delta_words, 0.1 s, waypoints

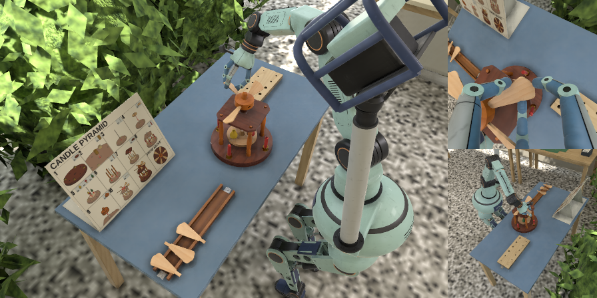R 31 945 1141, -42 86 -27, 38 44 81, 41, tips 0 -30 146, 24 14 146, -25 14 146. Base. Camera 1186, 1 76 65, 100 -1 0

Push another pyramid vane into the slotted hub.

R away 1 tipaway 0 close 15t500503500i498499500m503498499 B500500500
